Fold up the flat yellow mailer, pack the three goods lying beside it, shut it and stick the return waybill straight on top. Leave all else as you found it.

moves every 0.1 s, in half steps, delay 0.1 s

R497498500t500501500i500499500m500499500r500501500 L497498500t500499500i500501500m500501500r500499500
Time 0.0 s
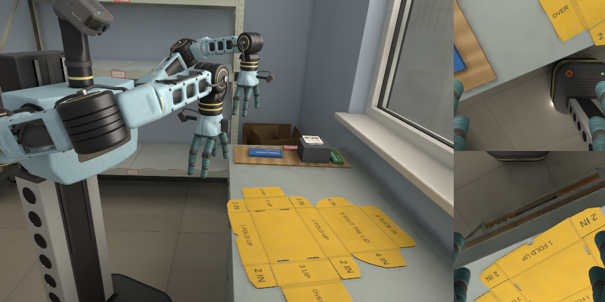C524 R492589429500600500541500591112t519434631i519566631m481566631r481434631e445544370 L520573513500600500459500409112t519566631i519434631m481434631r481566631e460532558

R508496493t500512500i500488500m500488500r500512500 L503496495t500488500i500512500m500512500r500488500
R522490486 L511494488
R528490483t500511499i500489499m500489499r500511499 L512494484t500489500i500511500m500511500r500489500
R521492487t500511499i500490499m500490499r500510499 Lt500489500i500511500m500511500r500489500
Rt500511500i500489500m500489500r500511500 Lt500489500i500511500m500511500r500489500
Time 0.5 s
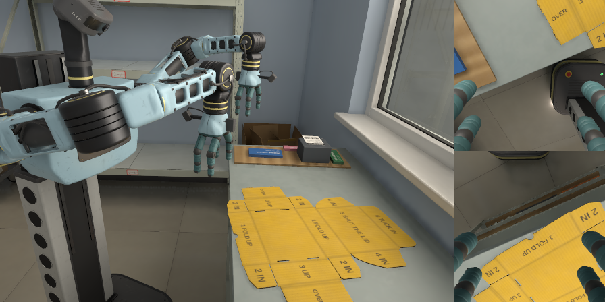C524 R495587428499600500541500591089t519448631i519553631m481553631r481447631e445544371 L522572511499600500459500409090t519553631i519446631m481446631r481554631e461530556

Rt500506501 Lt500489500i500511500m500511500r500489500
Rt500518499i500472498m500472498r500528498 Lt500489500i500511500m500511500r500489500
Rt500507500i500490500m500490500r500510500 Lt500489500i500511500m500511500r500489500
Rt500516498i500475496m500475496r500525496 Lt500489500i500511500m500511500r500489500
Rt500492500i500511500m500511500r500489500 Lt500488500i500511500m500511500r500489500
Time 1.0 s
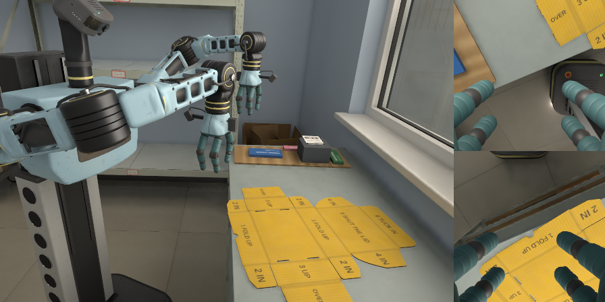C524 R496587427500600500541500591050t519465631i519532631m481532631r481468631e445544371 L522572511499600500459500409056t519535631i519462632m481462632r481537632e461530556

R496498498t500490500 L496498498t500488500i500512500m500512500r500488500
Lt500487499i500512499m500512499r500488499
Ri500508500m500508500r500492500 Li500513499m500513499r500487499
L496498498t500494500i500511500m500511500r500489500
R496500498 Lt500496500i500505500m500505500r500495500
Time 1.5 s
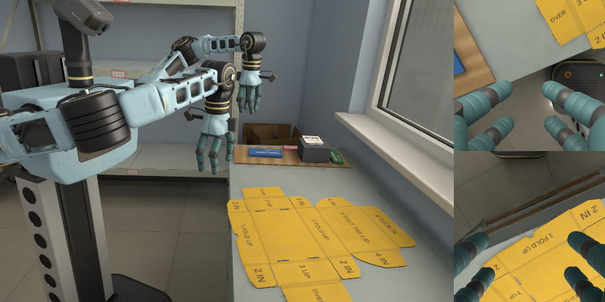C524 R496587427500600500541500591068t519457631i519542631m481542631r481458631e445544371 L522572511499600500459500409022t519518631i519480631m481480631r481520631e461530556

Lt500499500
Lt500493497i500511496m500511496r500489496
R496498498 L497496500t500498499i500503499m500503499r500497499
R499490498e501490502 L497488500t500494498i500511496m500511496r500489496e502490499
R499474498e501476502 L497474500t500490496i500515493m500515493r500485493e502476499
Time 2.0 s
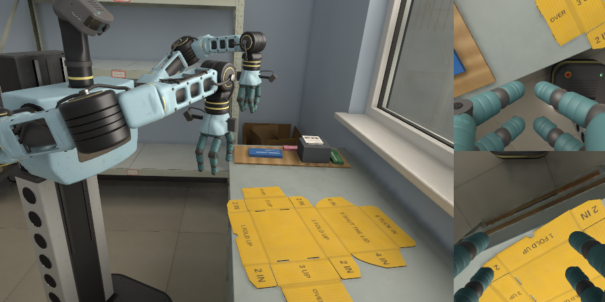C524 R495587427500600500541500591069t519457631i519543631m481543631r481457631e445544371 L522572511499600500459500409007t519512629i519488629m481488629r481512629e461530556

R497458500e501458502 L496458498t500503502i500496502m500496502r500504502e502458499
R496442498e500446503 L496442498e502446499
R496430498e500438503 L496430498e502438496
R496430498e500438503 L497430500e502438496
R497438500e500442503 L497438500e502440496
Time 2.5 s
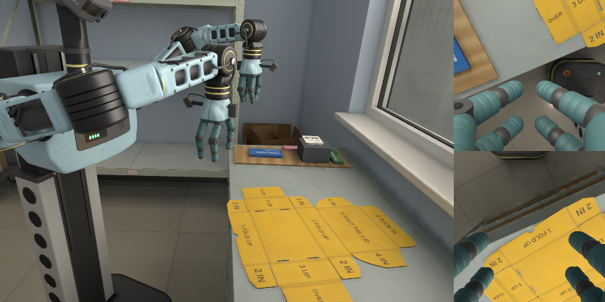C524 R496577427500600500541500591069t519457631i519543631m481543631r481457631e445536371 L522562511500600500459500409011t519514631i519486631m481486631r481514631e461521555

R497446500e501448502 L497446500e502446499
R497448500e501448502 L497448500e502446499
R497446500e501448502 L496446498e502446499
R496446498e501448502 L496444498e502446499
R496448498e501450502 L496448498e502448499
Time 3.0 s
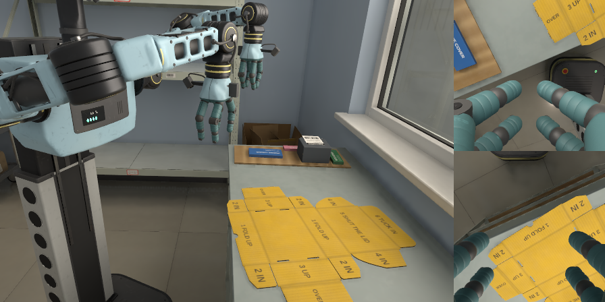C524 R496566427500600500541500591069t519457631i519543631m481543631r481457631e445524371 L522551511499600500459500409013t519514631i519485631m481485631r481515631e461510555

R496460498e502454499 L496458498e504454502
R499476498 Le504468502
R499490498
hold
hold
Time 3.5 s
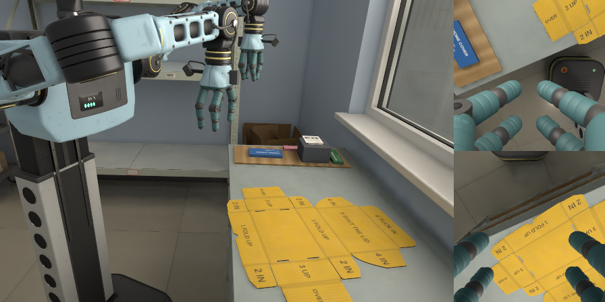C524 R496559427500600500541500591069t519457631i519543631m481543631r481457631e445515371 L522544511499600500459500409013t519514631i519485631m481485631r481515631e461501556

hold
L497496500
B503497506
B509492519
B518485535
B525480548
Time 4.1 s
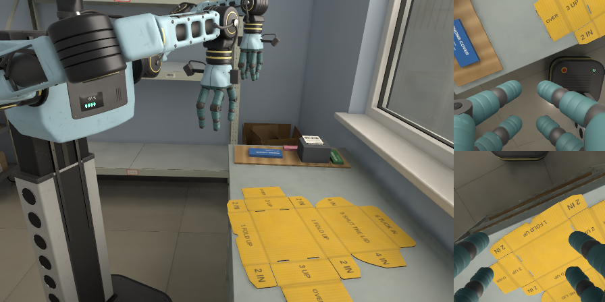C524 R497559428500600500539500592069t519457631i519543631m481543631r481457631e448515370 L521544512500600500461500408013t519514631i519485631m481485631r481515631e460501555

B531475559
B536471568
B540469575
B541468578
B541469578
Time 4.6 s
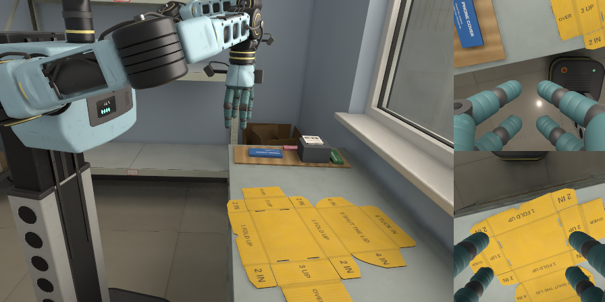C524 R511559432500600500519500598069t519457631i519543631m481543631r481457631e475515366 L517544520499600500482500402013t519514631i519485631m481485631r481515631e448501550

B539470574
L496498498 B535473567
B530476558
B524481546
B516486532
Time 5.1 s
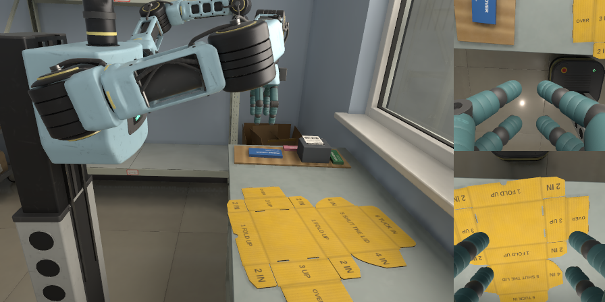C524 R526559443500600500494500600069t519457631i519543631m481543631r481457631e508515369 L510544528499600500507500400013t519514631i519485631m481485631r481515631e435501540

B508493517
hold
hold
hold
hold
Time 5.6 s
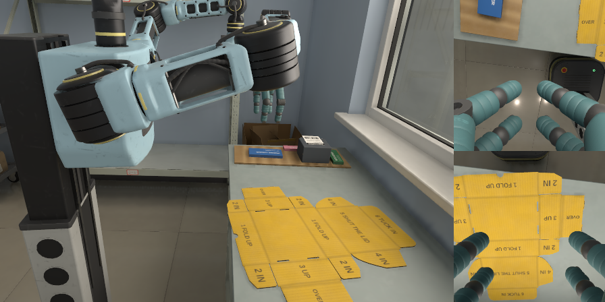C524 R529559446500600500487500599069t519457631i519543631m481543631r481457631e515515371 L508544531500600500513500401013t519514631i519485631m481485631r481515631e432501538

hold
hold
L500502494496500498500
L509514489486500491500e499514508
L524528476471498482500e498524513
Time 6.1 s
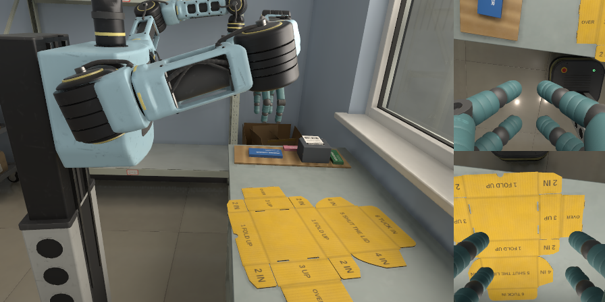C524 R529559446500600500487500599069t519457631i519543631m481543631r481457631e515515371 L508544530499600499513500401013t519514631i519485631m481485631r481515631e433501538

L544542462455496473500e496540520
L563548445440490465500e497560527
L582548433426484455500e496580532
L600540423411476447500e498598534
L616530420400464444500e501614531
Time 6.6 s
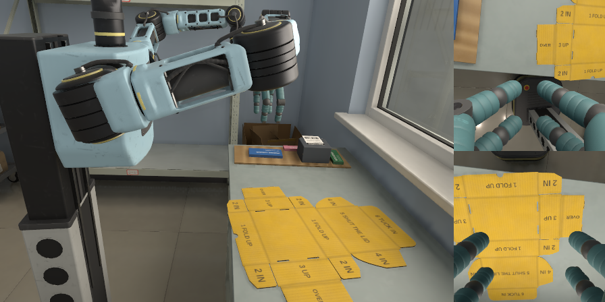C524 R529559446500600500487500599069t519457631i519543631m481543631r481457631e515515371 L519552522519593468514466407013t519514631i519485631m481485631r481515631e432510542

L630516427389452443500e507630526
L640510441384436450500
L644516462382424459500e528650505
L643538479384414477500e537650491
L634574486387408498500e548648476
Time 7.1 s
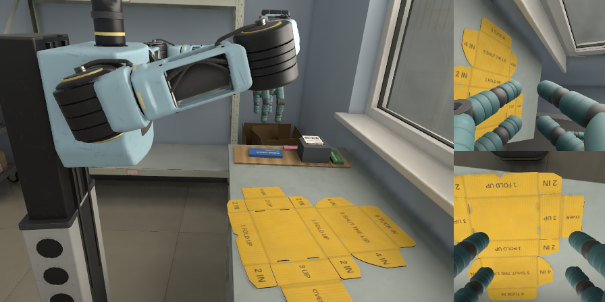C524 R529559446500600500487500599069t519457631i519543631m481543631r481457631e515515371 L546556507564536432513408464013t519514631i519485631m481485631r481515631e434536547

L618618477394408521500e558642463
L595660454403412544500e564634449
L566692424410422568500e572618440
L536702405406430590500e578590440
L510682409398438602500e580550452
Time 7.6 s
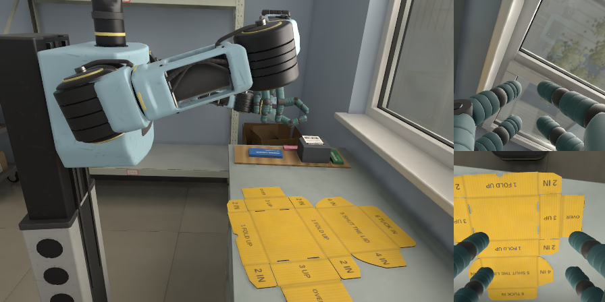C524 R529559446500600500487500599069t519457631i519543631m481543631r481457631e515515371 L571579502595510471523415547013t519514631i519485631m481485631r481515631e446565539

L491648428395440602500e576512468
L479608452403442593500e565486483
L471578467418446579500e554476492
L468556475434452568500e544474496
L469540479451460556500e537476497
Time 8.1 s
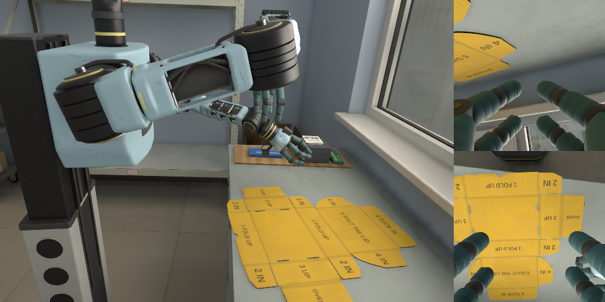C524 R529559446500600500487500599069t519457631i519543631m481543631r481457631e515515371 L571611489580558486524490596013t519514631i519485631m481485631r481515631e459569532

L473526484464470544500e529480496
L481514487477480528500e519488497
L488506492488490516500
hold
hold
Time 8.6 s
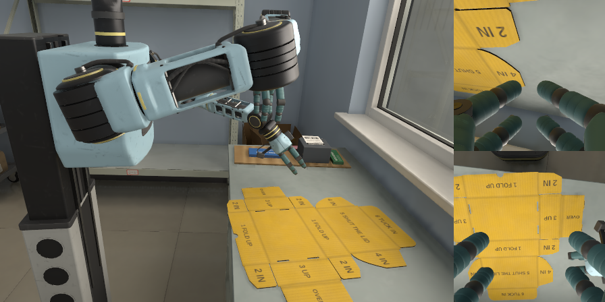C524 R529559446500600500487500599069t519457631i519543631m481543631r481457631e515515371 L566617486563576484501520598013t519514631i519485631m481485631r481515631e464566532

L499498498
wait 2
R500500497
R514508495507500499500
R546528489519500497500
R588556476533502492500e520562432
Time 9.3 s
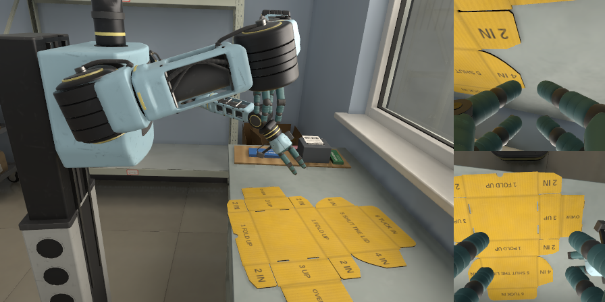C524 R530559446500600500487500599069t519457631i519543631m481543631r481457631e515516371 L566617486562576483501521598013t519514631i519485631m481485631r481515631e465566532

R631586455546504486500e522594404
R664618423553506475500e510620369
R681646382549508462500e490634352
R675666339540508449500e461638337
R650672300525504441500e433628335
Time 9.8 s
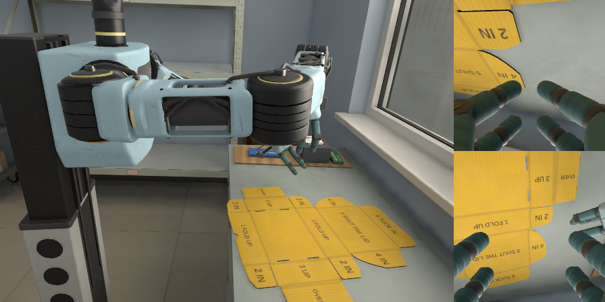C524 R557577436511595530488471595069t519457631i519543631m481543631r481457631e518534351 L566617486562576483501521598013t519514631i519485631m481485631r481515631e465566532

R610666279509500437500e410606342
R567646279494496439500e403574362
R532616305485492447500e405550389
R508582347484492458500e423528418
R497550402488494474500e449516451
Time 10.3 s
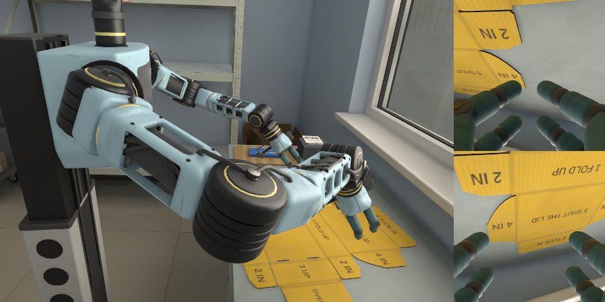C524 R581610395547580538475471592069t519457631i519543631m481543631r481457631e502554320 L566617486562576483501521598013t519514631i519485631m481485631r481515631e464565532

R496524450
hold
R499500496499500498500
hold
R497498500
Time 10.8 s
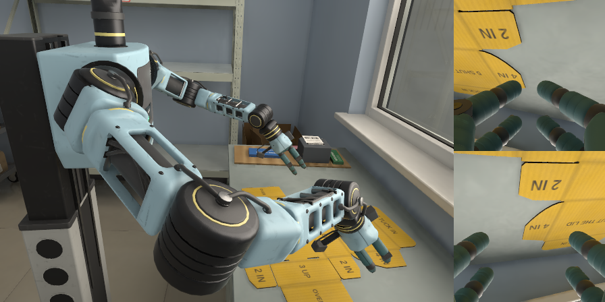C524 R581616382555576535470479593069t519457631i519543631m481543631r481457631e495556313 L566617486562576483501521598013t519514631i519485631m481485631r481515631e465566532

hold
R493520501 L493520501
R484552503 L486554502
R477578501 L480578501
R477582501 L480582501500498497500
R479568500 L480568501
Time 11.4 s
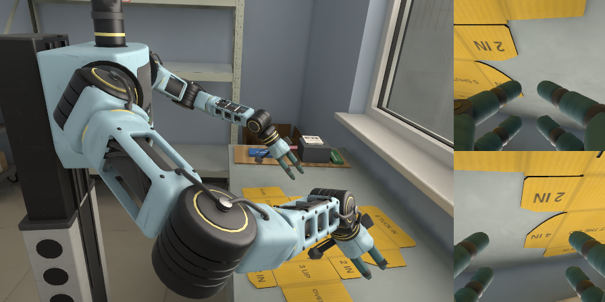C524 R580621382555576535470480593069t519457631i519543631m481543631r481457631e495559314 L565622486562576483501521598013t519514631i519485631m481485631r481515631e464568531

R480552499 L480554499
R476534497 L476536497500500500500
R469520495 L469518495
R457506493500502503500 L464506495500502503500
R442502492498504507500 L461502494499506508500
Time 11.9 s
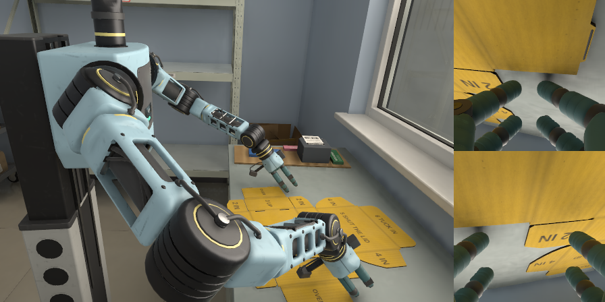C524 R575634382555576535469480593069t518457631i519543631m481543631r481457631e492563314 L560635486563576484500521598013t518514631i519485631m481485631r481515631e461572530

R430502492498508513500 L459502496498508513500
R421502492498510515500 L458502494499510517500
R414502493499512520500 L455502494499512517500t501501500
R411502490499512520500 L452502494499512517500
R409502490499512520500t501500501 L452502494497512518500t501502500
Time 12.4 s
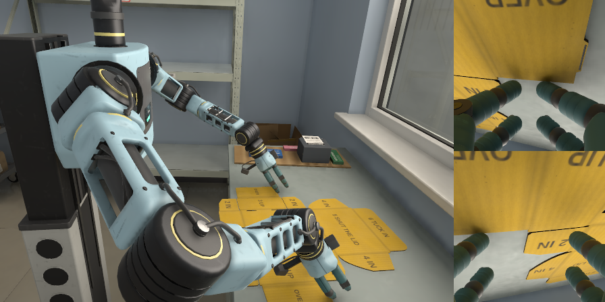C524 R561634380551580531476479595069t518457631i519543631m481543631r481457631e487562309 L552635485556580480504521598012t518514631i519485631m481485631r481515631e458569533

R410502491500512518500 L452502494499512520500
R417502493500510518500 L457502493499512517500
R430502492500510516500t501499500 L462502493499510514500t500502501
R459490493506512516500 L479494494499506511500t500502501
R496468493517520517500 L500482497
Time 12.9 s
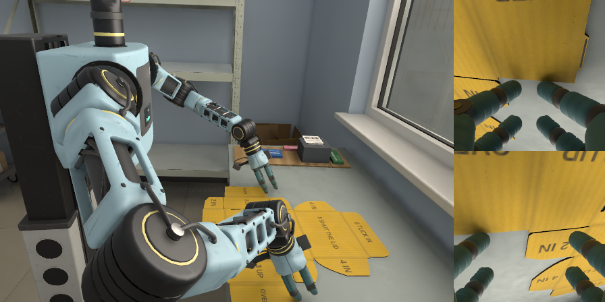C524 R544634378543586526486478596069t518458632i519543631m481543631r481457631e481559304 L542636483544586475509523597013t519514630i519485631m481485631r481515631e456566536

R522456492534536524500 L509470489
R529456488552552535500 L502464475503500500500
R521466484564566543500 L480470456t500499500
R515472484571572547500t499500500 L463476442504498499500
R511478485573574550500 L451482434506498500500
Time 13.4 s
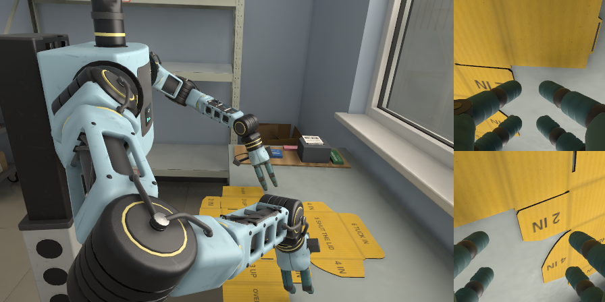C524 R545627377534586538519454587070t519457631i519543631m481543631r481457631e479554301 L542631480541588476510522597014t519516631i519485631m481485631r481515631e457565536

R512480487573574553500 L447486430506496500500
R512486489574570557500 L447488430506496500500
R515488492574566560500 L447488430506498500500
R516492497574560563500 L445488431504498499500
R517494501575556567500 L442490434504498499500
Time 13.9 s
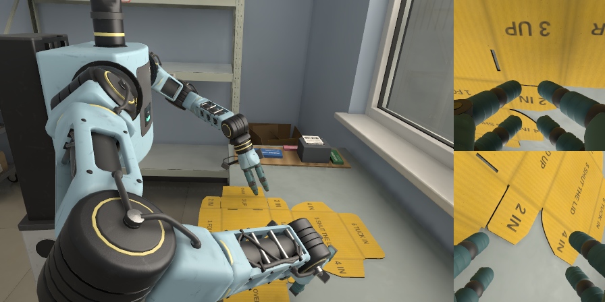C524 R548623374529572563574441532070t518457631i519543631m481543631r481457631e475553299 L531628466542589480508518598013t519515631i519485631m481485631r481515631e458568534

R517496504575552570500e508536515 L439494436e510522481
R518498505576546575500e508548522 L435498440500500500500
R521498506574542579500e505564530 L432502443497502500500
R521500506572536583500e501582541 L430506447496502501500
R520502504569530585500e499590551 L428508448494504502500
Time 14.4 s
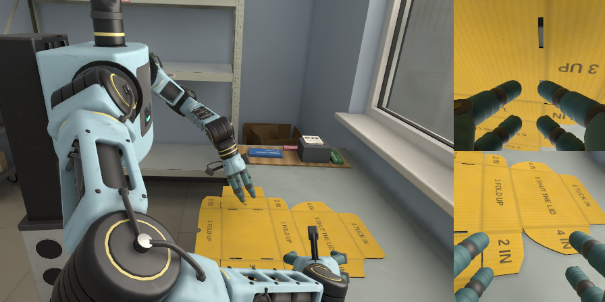C524 R552622375526546585597487478070t518457631i519543631m481543631r481457631e476561302 L519627452543589482507517598013t519515631i519485631m481485631r481515631e459573530

R521504503569526588500e501592562 L430508450
R521504503568520590500e508590573 L428508448494504500500
R521506503567518592500e512584580 L428508448494502500500
R521506503567514592500e515576588 L428508448494502500500
R518508503566514594500e515566590 L428508448493502501500
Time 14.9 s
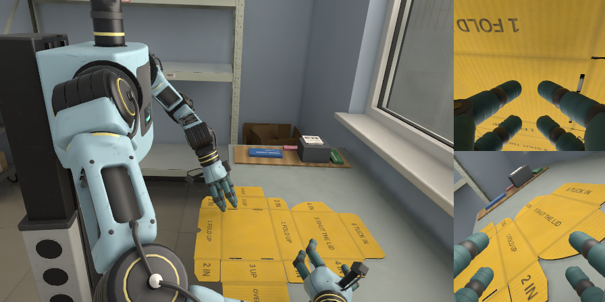C524 R557622376523515596576559473070t518457631i519543631m481543631r481457631e477579315 L504629441542588478509520598013t519515631i519485631m481485631r481515631e457579526

R514506504552510574500e512548572 L443506459
R507504505531506545500 L466502476
R503500503
L494500500
hold
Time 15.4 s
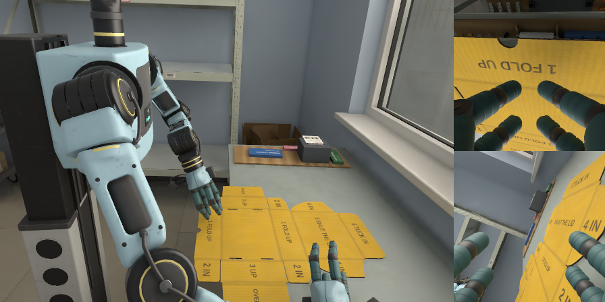C524 R560623376527494596538592495070t518457631i519543631m481543631r481457631e479588328 L494630433541587475510523597013t519515631i519485631m481485631r481515631e455584522

hold
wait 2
R497498503 L498500501
R497498505 L498500504
hold
R497498503
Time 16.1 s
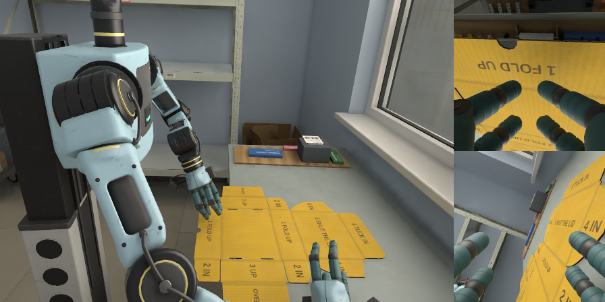C524 R560623377527494596538592495070t518457631i519543631m481543631r481457631e479589328 L494630434541588475510523597013t519515631i519485631m481485631r481515631e455584522

hold
hold
R498498504 L496522501
R498498507 L496544501
R496498511500498500500e501506513 L494552502
R496498511e500508516 L496544501
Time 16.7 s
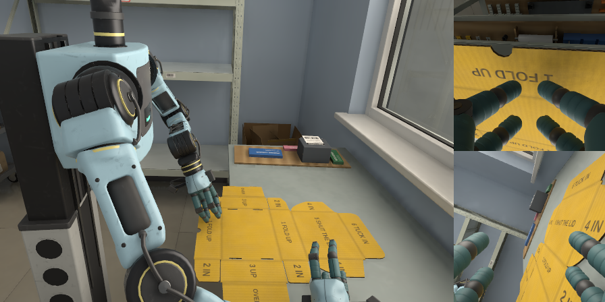C524 R560623377527494596538592495070t518457631i519543631m481543631r481457631e478589328 L494634434541588475510523597013t519515631i519485631m481485631r481515631e454584522

R498498513 L498536501
R498498515500496500500 L498532501
R499498538500492500500 L498522501
R499498562500486500500
R500498582500482500500 L498504501
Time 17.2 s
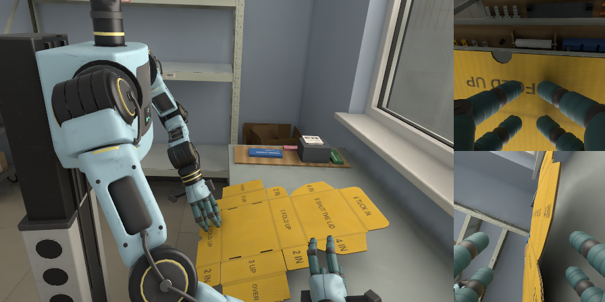C524 R560623382524494597538592497070t518457631i519543631m481543631r481457631e479590330 L493641434541588475510523597013t518514631i519485631m481485631r481515631e452585522

R500500588500482500500
R501498587500482500500 Lt500501500
R500498579500484500500 L498496501500500497500
R499498557 L502476509503498492500
L512454516508496482500
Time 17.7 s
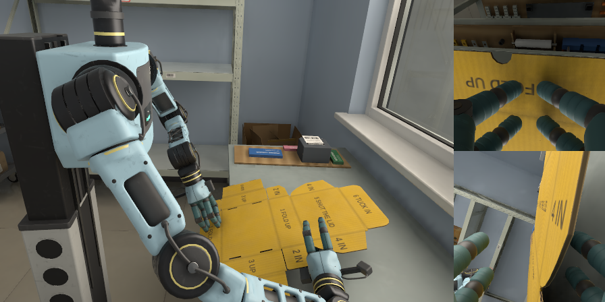C524 R560623399512493599538592502070t518457631i519543631m481543631r481457631e486590340 L493641434542587475510523597012t519514631i519485631m481485631r481515631e452585522

L547446515516490470500t500502500
L583450504523484456500t500501500
R497498500 L615462492528478449500
L627476487528478447500t500499500
L610500489520482456500
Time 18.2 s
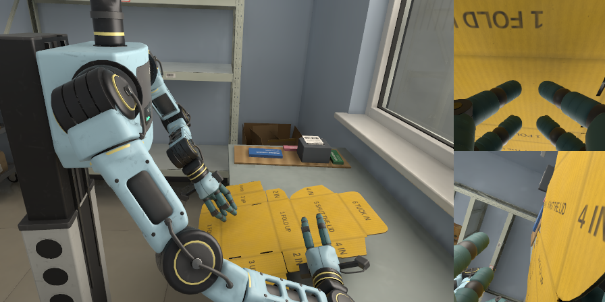C524 R560623401511493599538592502070t518457631i519543631m481543631r481457631e487590342 L508632436564576491505508600014t519516631i519485631m481485631r481515631e455588517

L578522493512490468500
L543536497e514508477
R496496501499498498500 L518536500e508504488
R487490501499496487500
R479482500500494476500i500497500 L504520502
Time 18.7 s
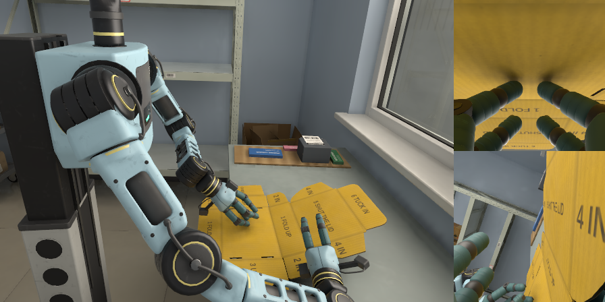C524 R560623401511494599538592502072t518457631i519545631m481545631r481457631e487590341 L521634435577564501499500600012t518514631i519486630m481485631r481515631e461591508

R467476499501490462500i500496500m500495500 L503516503500500500500
R455472500500486452500
R443472499501482441500i500496500m500493500e475504471 Lt501500501i500498502
R432472498502480432500i500496500e470504468 Li500497502
R424480498502480424500m500492501e465504469
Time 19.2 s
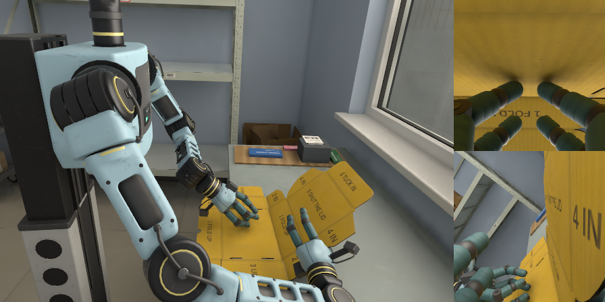C524 R551618401500492600565576506071t518457631i519544631m481547631r481457631e483591338 L522635435577564500499500600012t518514631i519487630m481485631r481515631e461591508

R419488496504480419500i500496501m500492501 Li500497502
R418500494504478417500m500491501
R418508494504476417500m500491500 Lt502501501i500497503
R425516494504474419500i500499500m500491500 Li500496503
R432522493503470421500i500502500m500491500e490496482
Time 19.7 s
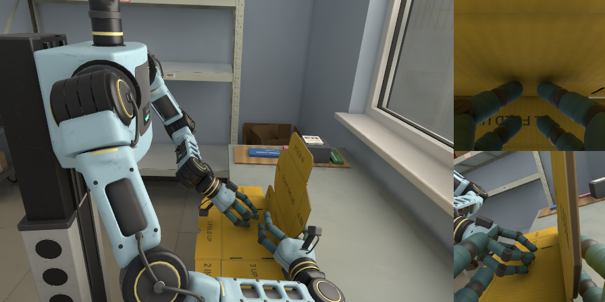C524 R536616400483495598593532518067t518457631i519541632m481545631r481457631e476592332 L522635435577564500499500600011t518514631i519487630m481485631r481515631e461591508

R443526489500462423500m500491500e512488487
R453530488495454427500e528484489
R460532485492450430500 Li500495502
R466530485489450435500 Lt501502501
R477522488492464454500
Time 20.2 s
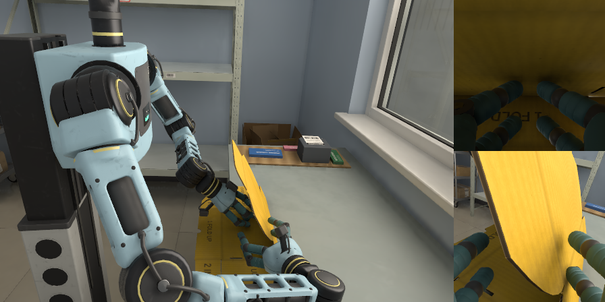C524 R523623397456514589585475546069t518457631i519542632m481543631r481457631e477591330 L522635435577564500499500600011t518514631i519487631m481485631r481515631e461591508

R488510495495480476500 Li500494502
R496504498
Lt502503500
hold
Rm500494500
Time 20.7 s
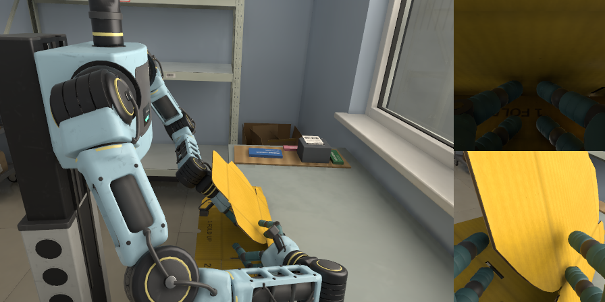C524 R520625396448525582574464557069t518457631i519542632m481542631r481457631e479589329 L522635435577564500499500600011t519514631i519487631m481485631r481515631e461591508

Li500493502
Rm500495500
Lt501503502
hold
R505494503502508511500
R517486507504522531500m500496500
R526478512507536550500
R533474514509546562500m500497500 Lt500504502i500496502
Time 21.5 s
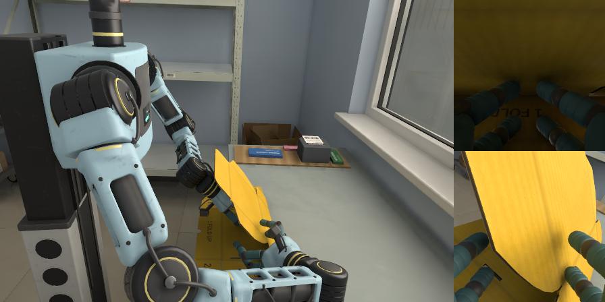C524 R521624396450521584578468554069t518457631i519542632m481541631r481457631e479590330 L522635435577564501499500600013t519514631i519484631m481485631r481515631e461591508

R539472514508546567500
R544472514505542570500m500499500
R552476513501536574500 Lt501504502
R560478511498530576500m500500499 Li500496502
R566484509497524579500m500501500
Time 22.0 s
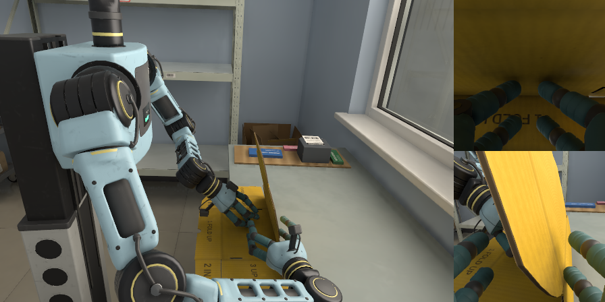C524 R530618399474500596596508526069t518457631i519542632m481540631r481457631e475592331 L522635435577564500499500600014t518515632i519485631m481485631r481515631e461591508

R570490508496520581500m500501500
R575498506497518579500m500501500 Lt501502501
R578504507497520579500m500501500e537490521
R566508506498518565500m500501500e531490518
R541506504499512541500m500501500 Lt502502500i500496501
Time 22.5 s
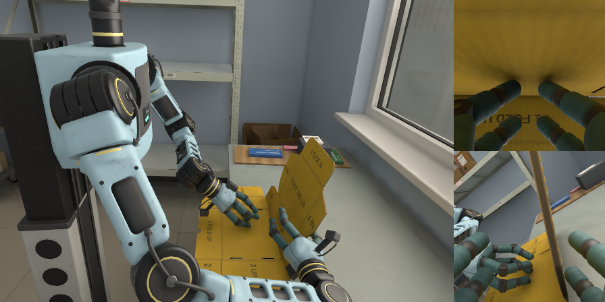C524 R545616401491492599579560512069t518457631i519542632m481542631r481457631e480591335 L522635435577564500499500600014t518515632i519485631m481485631r481515631e461591508

R518504503500506518500m500501500
hold
hold
Lt502501501i500497502
hold
hold
